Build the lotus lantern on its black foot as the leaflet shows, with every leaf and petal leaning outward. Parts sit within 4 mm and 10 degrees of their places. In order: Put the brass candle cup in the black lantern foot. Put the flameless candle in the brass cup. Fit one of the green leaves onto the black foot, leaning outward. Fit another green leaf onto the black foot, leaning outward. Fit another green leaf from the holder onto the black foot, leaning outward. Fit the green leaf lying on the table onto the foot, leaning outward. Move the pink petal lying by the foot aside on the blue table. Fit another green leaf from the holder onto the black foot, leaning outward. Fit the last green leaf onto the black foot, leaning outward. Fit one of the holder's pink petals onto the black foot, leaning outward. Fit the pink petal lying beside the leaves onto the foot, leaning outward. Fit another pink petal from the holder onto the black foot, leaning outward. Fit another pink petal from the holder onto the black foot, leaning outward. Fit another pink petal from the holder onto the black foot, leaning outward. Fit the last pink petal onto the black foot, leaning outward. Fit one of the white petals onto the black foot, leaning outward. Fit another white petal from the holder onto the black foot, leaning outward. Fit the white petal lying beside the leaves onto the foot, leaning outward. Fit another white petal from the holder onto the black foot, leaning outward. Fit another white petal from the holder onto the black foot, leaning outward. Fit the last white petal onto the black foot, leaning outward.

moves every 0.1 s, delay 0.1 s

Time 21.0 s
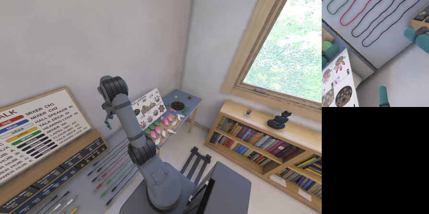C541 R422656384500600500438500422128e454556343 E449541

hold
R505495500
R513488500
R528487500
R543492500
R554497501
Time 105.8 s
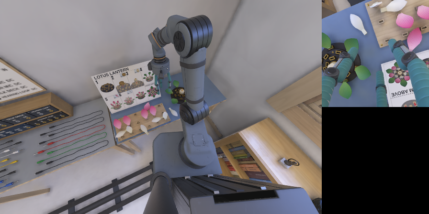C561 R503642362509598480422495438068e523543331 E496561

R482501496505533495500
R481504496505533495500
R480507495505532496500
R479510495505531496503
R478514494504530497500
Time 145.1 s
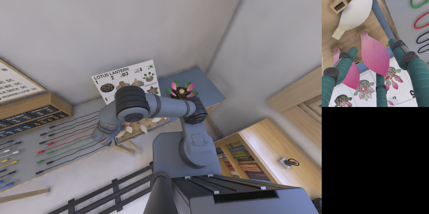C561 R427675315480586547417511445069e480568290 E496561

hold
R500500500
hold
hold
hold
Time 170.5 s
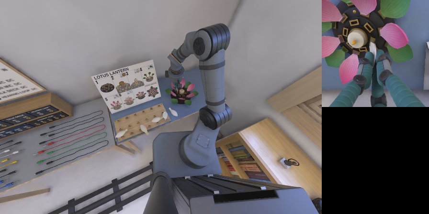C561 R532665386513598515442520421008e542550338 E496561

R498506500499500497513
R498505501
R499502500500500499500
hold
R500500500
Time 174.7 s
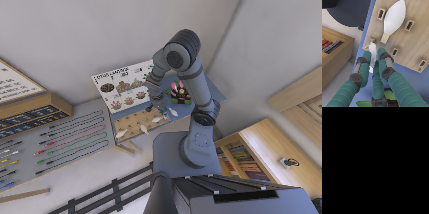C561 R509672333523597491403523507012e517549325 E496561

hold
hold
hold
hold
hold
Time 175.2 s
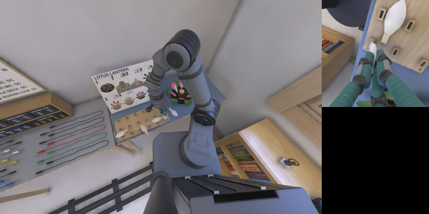C561 R509672332523597491403524507008e517549325 E496561

R499494501
R499488502
R500482504
R501478507
R507473516501500500500
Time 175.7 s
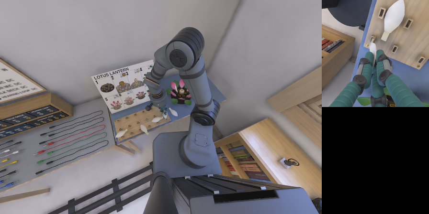C561 R509668333523597491403523507008e520547323 E496561

R513470528501500500500
R520471541501501500500
R525474549502500500500
R528480554
R528486556502500499500
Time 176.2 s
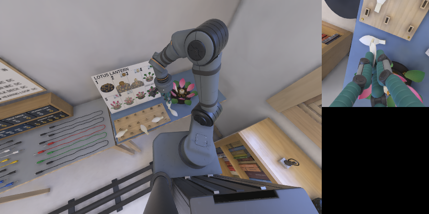C561 R518651353520598493403521507008e535543326 E496561

R529493557503500499500
R529499557503500500500
R529505557503500500500
R528512555503500500500
R524519547503500500500
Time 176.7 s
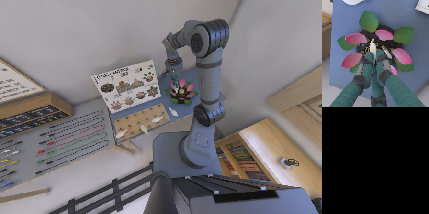C561 R531649380520598495403521508008e538548338 E496561

R518523536503500500500
R511522521
R505519510
R501511503
hold
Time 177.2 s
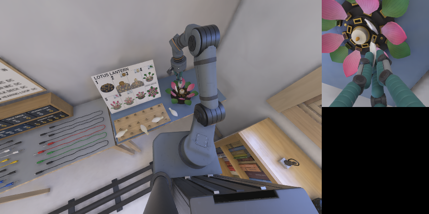C561 R539660397520598497403520509008e540557351 E496561

hold
hold
hold
hold
R501501500
hold
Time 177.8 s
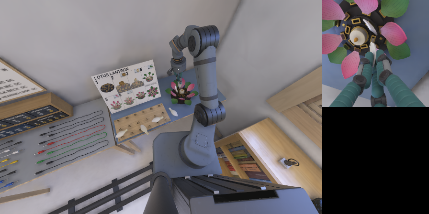C561 R539661397520598498403520509008e540557351 E496561

hold
hold
R500503500
R500506500499501500500
R500507500
R500505501
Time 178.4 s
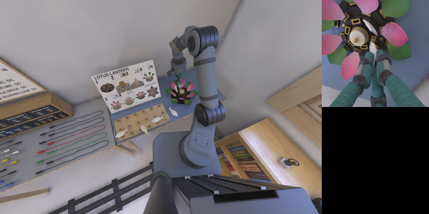C561 R539663397520598497403520510008e540558352 E496561

R500504500
R500504500e503505501
R500503500e503504500
hold
hold
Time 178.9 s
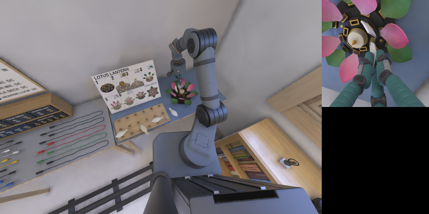C561 R539665397521598497403521510008e540560353 E496561

R500500500
R500501500
R500504501498500499500
R499506502497500498513
R499505502498500499500
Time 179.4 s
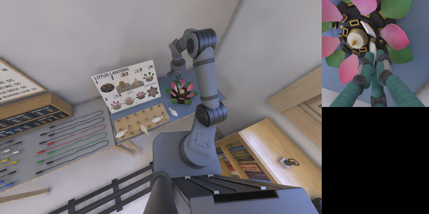C561 R539666397521598495403521509008e540560354 E496561

hold
hold
hold
hold
R498492501
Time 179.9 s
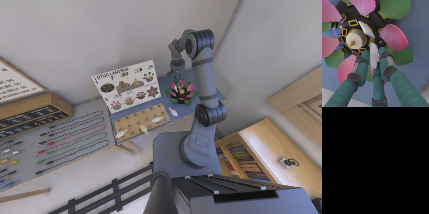C561 R539667397522597494403522509021e539562355 E496561

R496483501
R494474500
R492469497499497500500
R487474484497484503500
R484483470495471506503
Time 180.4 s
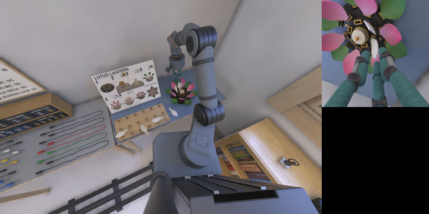C561 R536655396521598495402521504021e538557352 E496561

R483494458495464507500
R482504453495462508500
R483513452495462508500
R484518453496463507500
R484523453497464507500
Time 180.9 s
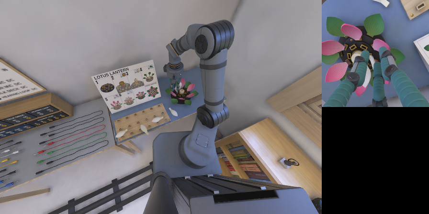C561 R526657371510600498425506434024e542546333 E496561

R484526455498465507500
R487528463499469506503
R490528472499474505500
R494525482499483504500
R497520491499492502500
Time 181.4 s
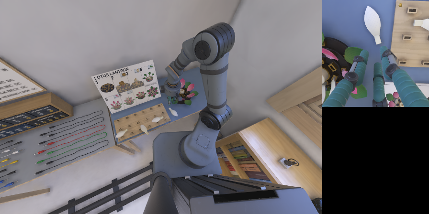C561 R520671353501600500468500405027e539547329 E496561

R499511496499497501500
hold
hold
hold
R500509501501501500500
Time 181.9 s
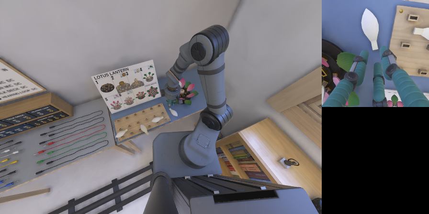C561 R519674352500600499470499405027e537548331 E496561

R499519501501501499500
R500524500
R500523501
R501519500e495515508
R500514500
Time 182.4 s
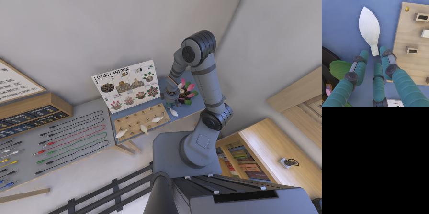C561 R519685352501600499469500405027e532554336 E496561

R500507500
hold
R500500499
R500500499501500500486
R500500500
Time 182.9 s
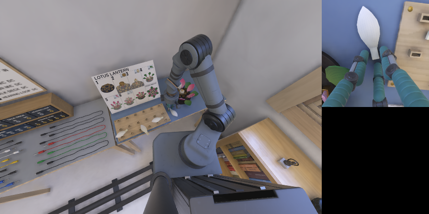C561 R519688352501600500469500405027e531558337 E496561

hold
hold
hold
hold
R500500500500500500495
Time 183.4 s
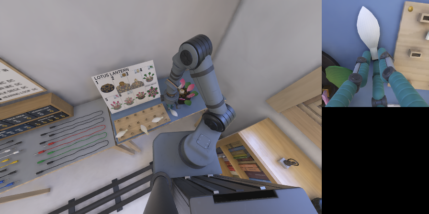C561 R519688352501600501469501405017e531558337 E496561

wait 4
R500492500
R501482500
R506470499500503500500
R515465497499507500500
R534475494499513501500
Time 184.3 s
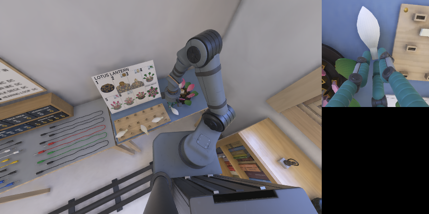C561 R521678352501600501467501406017e535553333 E496561

R550492491499519501500e542494485
R548512491500518501500e534507493
R536526493500514501500e519516507
R519528497500508500500e506518513
R508522499e500516510
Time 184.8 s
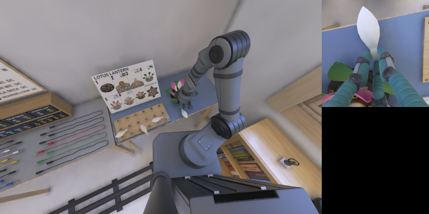C561 R542681348499600500442499419017e552550329 E496561

R502512499
R500503499500501500500
R500500500
R500500500500500500500
hold
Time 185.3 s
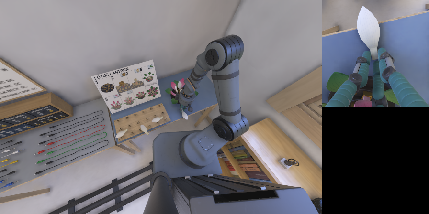C561 R543685348499600500440500420017e552555331 E496561

R500500500
R500504500
R501507500500500500510
R500505500
hold
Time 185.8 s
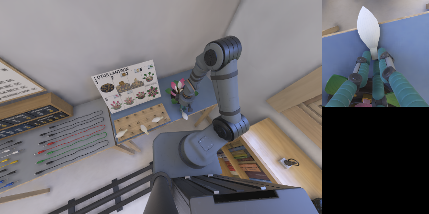C561 R543687348499600500440500420019e552556332 E496561

R500500500
hold
hold
R500492500
R501483500
R505473499
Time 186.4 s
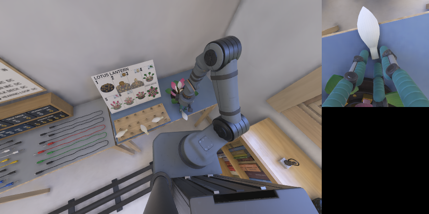C561 R543686348499600500441500420028e552555332 E496561

R511465498
R519455501
R526449504
R530447510499500499500
R533447516
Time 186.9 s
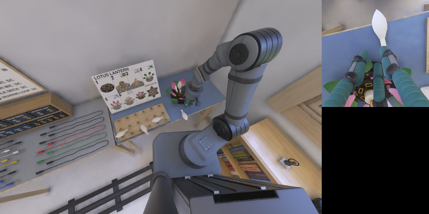C561 R552662349499600501441500420028e567541312 E496561

R534449522
R535451526
R533459529
R529469529
R521486524
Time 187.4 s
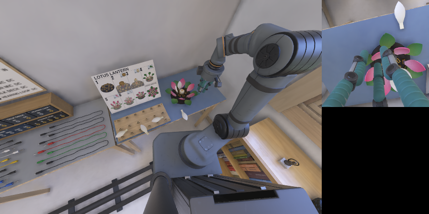C561 R568638360499600500441499420028e573539307 E496561

R513500517
R507504509
R502501504
hold
R500500500500500499500
